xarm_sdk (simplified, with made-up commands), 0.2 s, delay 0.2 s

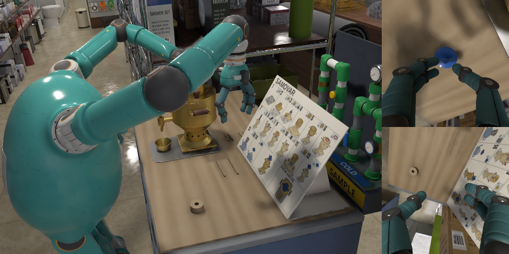R 441 -302 273, 0 0 -100, 96 28 0, 68, tips 0 -43 146, 12 42 147, -12 42 147. L 473 201 69, 6 5 -100, -78 -62 -8, 23, tips 0 21 145, 12 -19 146, -12 -19 146. Base. Camera -4 -1137 727, 31 83 -46, 92 -38 -7
right.set_servo_cartesian([440.6, -301.7, 273.1, -180.0, 0.2, 106.0])
right.set_gripper_position(458)
right.move_thumb(0.0, -43.1, 145.7)
right.move_index(11.5, 41.9, 146.7)
right.move_middle(-11.5, 41.8, 146.7)
left.set_servo_cartesian([473.4, 201.5, 68.7, -175.7, 0.1, -51.3])
left.set_gripper_position(153)
left.move_thumb(0.0, 20.9, 145.1)
left.move_index(11.5, -19.1, 146.3)
left.move_middle(-11.5, -18.9, 146.2)
base.move(0.0, 0.0, 0.0)

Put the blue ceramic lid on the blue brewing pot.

right.set_servo_cartesian([440.8, -301.3, 273.2, -179.9, 0.2, 106.0])
right.set_gripper_position(461)
right.move_thumb(0.0, -43.4, 145.7)
right.move_index(11.5, 42.2, 146.7)
right.move_middle(-11.5, 41.6, 146.7)
left.set_servo_cartesian([474.1, 201.2, 46.8, -175.7, 0.1, -51.3])
left.set_gripper_position(154)
left.move_thumb(0.0, 20.2, 144.5)
left.move_index(11.5, -19.5, 146.3)
left.move_middle(-11.5, -19.4, 146.3)
base.move(-0.1, 0.0, 0.0)
